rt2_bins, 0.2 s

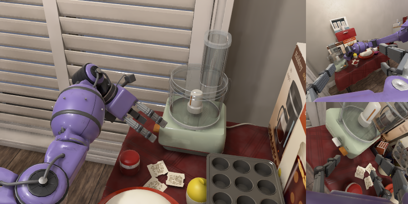R 808 -187 858, 62 -34 -71, -11 -93 35, 100. L 434 186 1098, 38 -92 -7, -92 -38 -9, 128. Camera 409 -773 1473, 46 66 -59, 83 -55 3

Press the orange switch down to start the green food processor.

0 144 121 126 128 128 128 56 128 128 128 128 128 128 0
